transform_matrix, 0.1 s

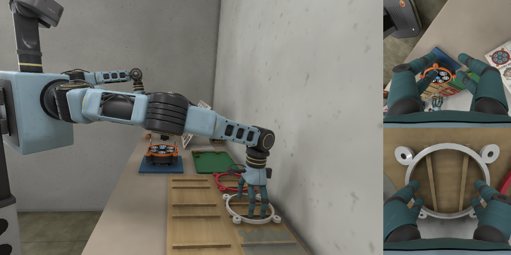R 402 -645 39, 0 0 -100, 76 65 0, 92, tips 19 -54 131, 19 54 131, -19 54 131, -19 -54 131. L 572 54 212, -2 -25 -97, 100 -10 0, 36, tips 18 26 130, 19 -26 131, -19 -26 131, -19 26 131. Base. Camera -219 -827 422, 80 55 -23, 58 -81 5
right matrix: -0.645 0.764 -0.001 0.402 0.764 0.645 0.003 -0.645 0.003 0.001 -1.000 0.039; gripper: 0.092; thumb: 0.019 -0.054 0.131; index: 0.019 0.054 0.131; middle: -0.019 0.054 0.131; ring: -0.019 -0.054 0.131
left matrix: 0.097 0.995 -0.022 0.572 0.962 -0.100 -0.253 0.054 -0.254 0.004 -0.967 0.212; gripper: 0.036; thumb: 0.018 0.026 0.130; index: 0.019 -0.026 0.131; middle: -0.019 -0.026 0.131; ring: -0.019 0.026 0.131
base: 0.000 0.000 0.000

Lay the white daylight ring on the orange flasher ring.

right matrix: -0.645 0.764 0.000 0.402 0.764 0.645 0.002 -0.645 0.002 0.002 -1.000 0.033; gripper: 0.109; thumb: 0.019 -0.063 0.131; index: 0.019 0.063 0.131; middle: -0.019 0.063 0.131; ring: -0.019 -0.063 0.131
left matrix: 0.097 0.995 -0.022 0.572 0.962 -0.100 -0.253 0.055 -0.254 0.004 -0.967 0.212; thumb: 0.018 0.026 0.131
